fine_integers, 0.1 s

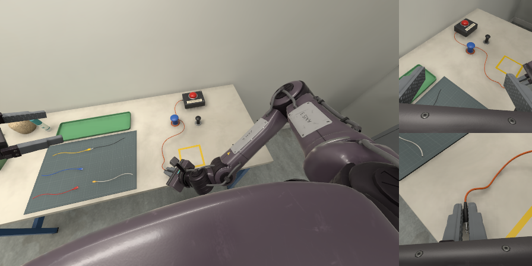R 345 57 26, 53 55 -64, 72 -69 0, 7. L 443 308 322, 46 -73 -50, -85 -53 0, 110. Camera 121 -18 638, 51 -15 -84, -27 -96 0
34487,5683,2571,-23756,-10170,-11049,741,44272,30773,32154,20702,-11508,11931,11000

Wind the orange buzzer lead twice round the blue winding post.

34809,5512,1909,-23828,-9928,-11145,40,44281,30815,32143,20702,-11503,11928,11000
